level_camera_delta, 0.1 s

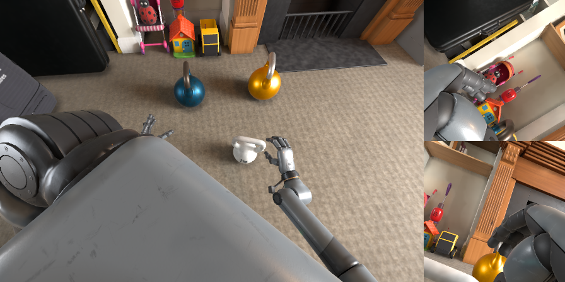R 249 663 315, -32 58 75, 12 -76 64, 48, tips 16 14 123, 26 79 125, 6 79 125, -15 79 121. L -221 609 394, 59 -17 79, 80 3 -60, 96, tips 17 13 122, 29 -106 124, 6 -107 125, -18 -107 121. Camera 902, 0 89 46, 100 0 0

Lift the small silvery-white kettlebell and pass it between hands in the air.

R499501501500500499499t500500500i500500500m500500500r500500500 L500500500
